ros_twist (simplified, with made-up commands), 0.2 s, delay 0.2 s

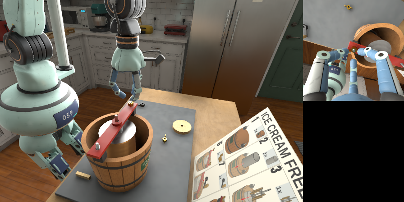R 432 -76 247, -1 0 -100, -18 -98 0, 26, tips 0 -22 145, 18 10 144, -18 11 144. Base. Camera 616 -480 499, -23 82 -53, 96 28 2

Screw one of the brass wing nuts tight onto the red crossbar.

twist: {linear: {x: -0.009, y: 0.000, z: -0.001}, angular: {x: -0.01, y: 0.00, z: 2.13}}
gripper: {position: 0.001}
thumb: {thumb_x: 0.000, thumb_y: 0.036, thumb_z: -0.016}
index: {index_x: -0.044, index_y: -0.024, index_z: -0.025}
middle: {middle_x: 0.042, middle_y: -0.025, middle_z: -0.024}
cmd_vel: {linear: {x: 0.000, y: 0.000}, angular: {z: 0.00}}
